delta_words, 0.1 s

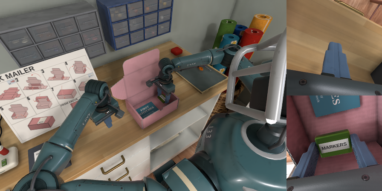R 87 634 569, -1 100 -1, -55 0 83, 54. L -167 565 359, 0 100 -1, -72 -1 -70, 0. Base. Camera 706, -3 73 68, 100 4 0

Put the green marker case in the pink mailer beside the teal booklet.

R right 1 down 41 away 1 tipaway 0 close 3 L right 0 B500500500
